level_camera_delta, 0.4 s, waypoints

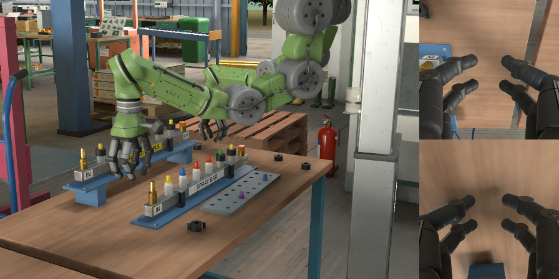R 16 577 2226, 0 100 0, 80 0 -59, 32, tips 18 -24 147, 18 24 147, -18 24 146, -18 -25 147. L -189 428 1316, 0 100 0, -50 0 -87, 28, tips 18 22 147, 18 -22 146, -18 -22 147, -18 22 147. Base. Camera 633, 0 26 97, 100 0 0

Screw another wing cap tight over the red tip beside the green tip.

R498501500500500500501t500500500i500500500m500500500r500499499 L498502500500500500501t500501500i500501500m500500499r500500499 B562505501
